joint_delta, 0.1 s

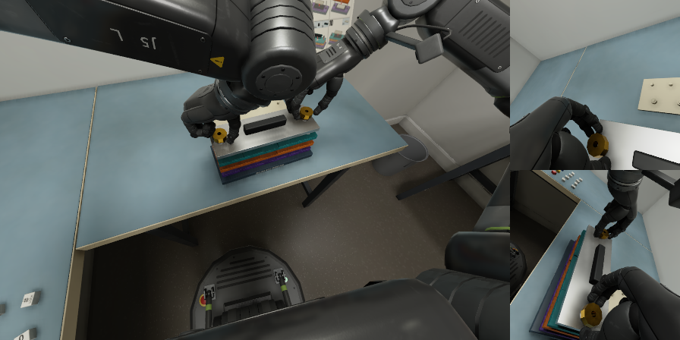R joints 114 62 -84 104 124 -77 -44, 459 -212 123, 0 -1 -100, 4 100 -1, 35, tips 15 22 124, 24 72 125, 7 72 125, -10 40 66, -21 39 59. L joints 138 2 -103 104 -78 104 -34, 425 -5 120, 0 0 -100, -61 -79 0, 34, tips 16 -22 124, 24 -71 125, 6 -72 125, -9 -40 65, -22 -40 58. Torso joints 144. Base. Camera 179 -19 400, 47 -13 -87, -20 -98 4

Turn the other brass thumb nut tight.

R472407520386572331225491t500505500i500495500m500495500r500500500l500500500 L462453490365625592717492t499496500i500505500m500504500r500500501l501500501 B500500500
